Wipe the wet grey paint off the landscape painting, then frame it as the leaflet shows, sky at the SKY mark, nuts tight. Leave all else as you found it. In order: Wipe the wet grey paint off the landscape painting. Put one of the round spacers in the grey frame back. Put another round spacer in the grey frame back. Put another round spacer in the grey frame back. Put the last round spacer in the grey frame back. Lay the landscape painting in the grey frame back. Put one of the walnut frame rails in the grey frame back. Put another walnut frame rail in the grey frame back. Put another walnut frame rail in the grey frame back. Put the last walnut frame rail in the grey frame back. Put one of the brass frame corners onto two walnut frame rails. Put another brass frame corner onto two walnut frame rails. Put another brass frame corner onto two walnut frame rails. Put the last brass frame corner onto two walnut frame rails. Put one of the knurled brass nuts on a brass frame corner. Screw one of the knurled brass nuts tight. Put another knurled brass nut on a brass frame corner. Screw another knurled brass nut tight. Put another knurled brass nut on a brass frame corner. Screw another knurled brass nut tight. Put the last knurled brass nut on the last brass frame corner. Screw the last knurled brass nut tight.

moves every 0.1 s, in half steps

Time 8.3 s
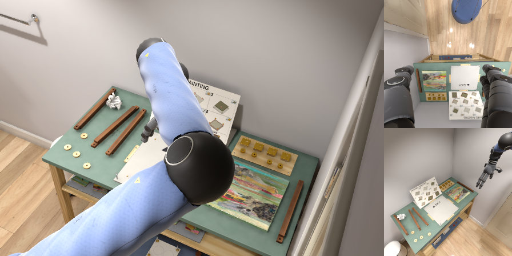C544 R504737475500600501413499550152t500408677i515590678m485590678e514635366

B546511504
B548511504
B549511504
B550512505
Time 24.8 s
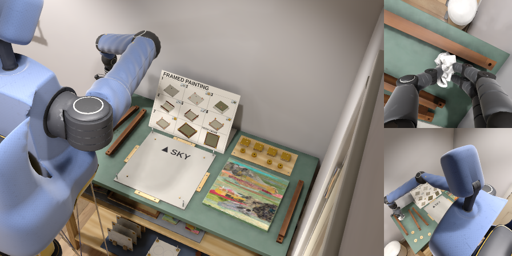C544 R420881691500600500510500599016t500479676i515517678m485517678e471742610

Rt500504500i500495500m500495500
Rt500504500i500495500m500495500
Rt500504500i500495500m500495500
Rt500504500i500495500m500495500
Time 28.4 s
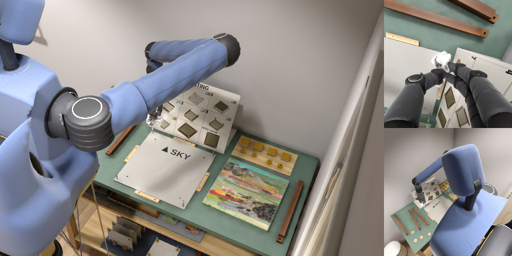C544 R482857637500600501525499597000t500490677i515504679m485505679e543716571

R596500409498508499500e576500406
R597496413498508499500e573496401
R595498411497506501500e568492399
R595496413498506499500e565492394
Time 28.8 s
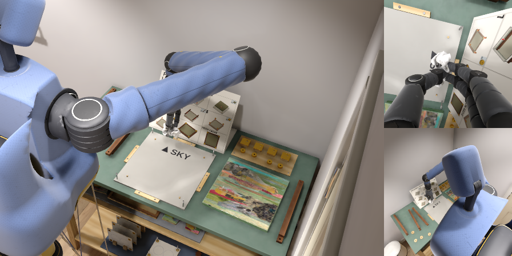C544 R503857618499600500530500596000t500490677i515504679m485505679e559715550

R595498411498508499500e560496390
R594500410498508499500e555498386
R595498411498508499500e550494384
R595496411498506499500e544496382
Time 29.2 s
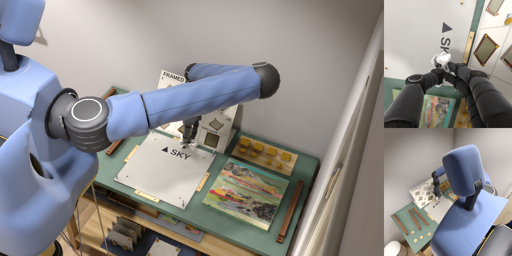C544 R524857600500600500535500594000t500490677i515504679m485505679e571713526

R595496411500506500500e538496380
R595498411498508499500
R595496413499508497500
R592500414499506497500
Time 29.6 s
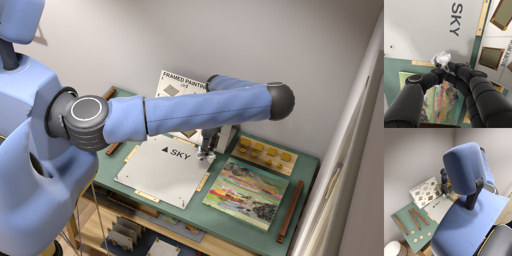C544 R544858582500600500539500592000t500490677i515504679m485505679e579713501

R592498414501506498500
R588500421500506500500e509528384
R579500428500506500500e505542391
R568502435498506499500e502538410
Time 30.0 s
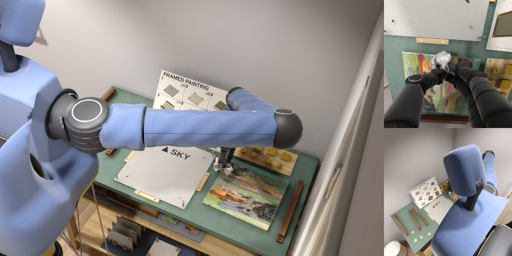C544 R563858566499600500543500590000t500490677i515504679m485505679e581718476

R559500442499506497500e497516431
R548500454
R539498463
R528500470500502500500
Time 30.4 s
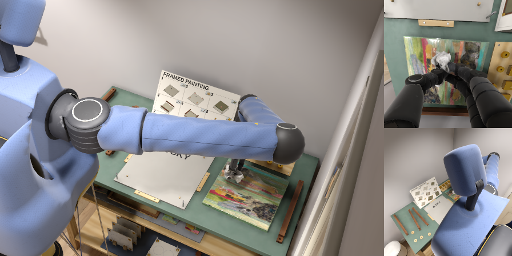C544 R573859557500600500545500589000t500490677i515504679m485505679e581721463

R521500478
R510498489
R501496496
hold
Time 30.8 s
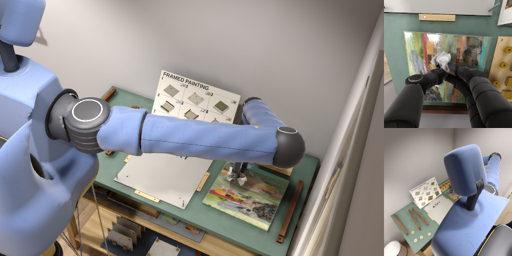C544 R576859555500600500546500589000t500490677i515504679m485505679e581721460

hold
hold
hold
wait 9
R489506507
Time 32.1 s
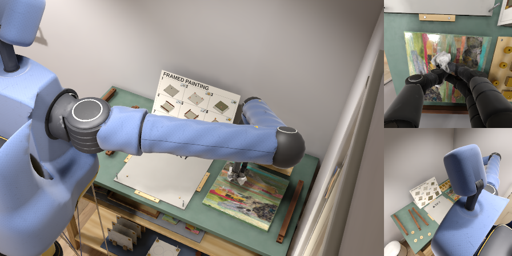C544 R575859555500600500546500589000t500490677i515504679m485505679e581721460

R481516517
R481518519
R483514517
R482514515
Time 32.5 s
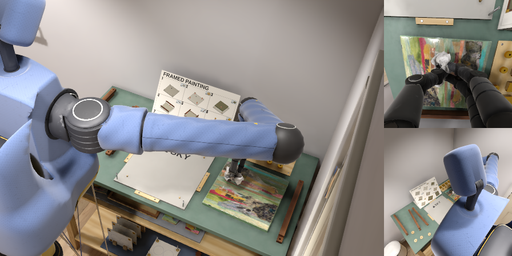C544 R572863558500600500546500589000t500490677i515504679m485505679e581722465

R480516514
R483514513
R485510514e501502526
R485510514
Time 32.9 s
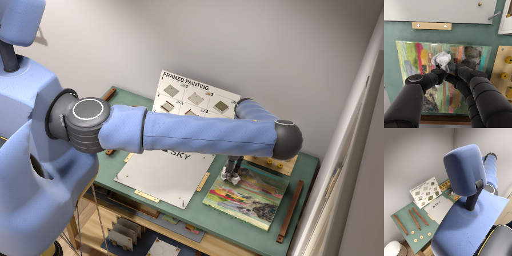C544 R569867561500600500546500589000t500490677i515504679m485505679e581723470

R485512514
R485514514
R485514514
R483514513
